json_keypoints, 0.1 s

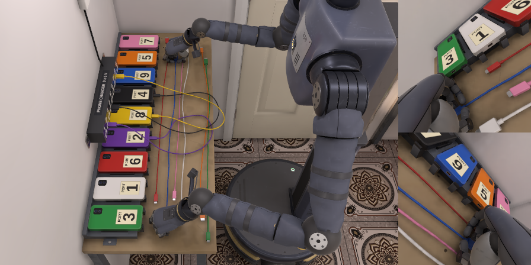R 498 -357 -4, 1 -16 -99, 100 3 0, 1, tips 18 35 106, 18 58 107, 7 43 74, -10 40 66, -22 40 59. L 480 350 -5, 0 0 -100, -100 -9 0, 1, tips 18 -35 106, 19 -59 107, 6 -43 74, -10 -40 66, -22 -39 59. Base. Camera 368 805 1144, 2 -58 -82, -100 -3 0
{"right": {"points": [497.6, -338.5, 114.9, 487.9, -357.7, -3.6, 508.6, -357.0, -3.6], "thumb": [17.6, 35.1, 106.2], "index": [18.5, 58.5, 107.2], "middle": [6.6, 43.2, 73.7], "ring": [-9.6, 39.9, 65.7], "little": [-21.6, 39.6, 59.3]}, "left": {"points": [479.2, 349.9, 115.5, 469.2, 348.8, -4.6, 489.8, 350.5, -4.5], "thumb": [17.6, -35.3, 106.3], "index": [18.6, -58.7, 107.3], "middle": [6.1, -43.3, 74.2], "ring": [-10.1, -39.9, 66.2], "little": [-21.5, -38.9, 59.4]}, "base": [0.0, 0.0, 0.000]}

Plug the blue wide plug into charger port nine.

{"right": {"points": [497.2, -338.5, 111.9, 487.3, -357.6, -6.5, 507.3, -357.0, -6.6], "thumb": [17.7, 37.1, 106.2], "index": [18.5, 56.9, 108.2], "middle": [6.6, 43.2, 73.9], "ring": [-9.7, 40.4, 65.3], "little": [-21.4, 39.6, 58.8]}, "left": {"points": [479.1, 350.0, 111.4, 468.7, 348.8, -8.6, 488.6, 350.5, -8.7], "thumb": [17.7, -37.2, 106.4], "index": [18.5, -56.9, 108.1], "middle": [5.8, -43.4, 73.4], "ring": [-10.1, -39.8, 66.2], "little": [-20.8, -39.1, 59.2]}, "base": [0.2, 0.0, 0.000]}
